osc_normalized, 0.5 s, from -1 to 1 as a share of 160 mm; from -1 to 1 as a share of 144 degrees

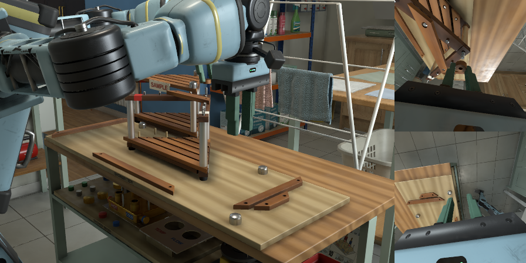R 440 -456 269, 0 0 -100, -91 -41 0, 31. L 628 102 250, 3 -40 -91, 100 7 0, 23. Base. Camera 41 -1185 510, 38 88 -29, 92 -40 0

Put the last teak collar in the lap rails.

[0.000, 0.000, 0.000, 0.000, 0.000, 0.000, 0.43, -0.001, 0.034, -0.094, 0.000, 0.000, 0.000, 1.00, 0.000, 0.000, 0.000]
